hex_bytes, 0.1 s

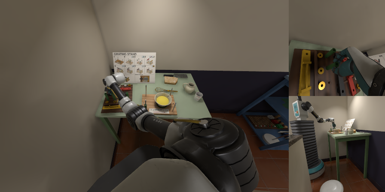R -267 604 550, 1 100 0, -85 1 52, 15, tips 15 32 125, 24 63 126, 7 62 126, -10 40 66, -22 39 60. Base. Head -36 49. Camera 1548, 0 75 66, 100 0 0

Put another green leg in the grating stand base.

800800800800800800FFF8007D47F58017EB8018007E57F5800800800800800800800800800800800
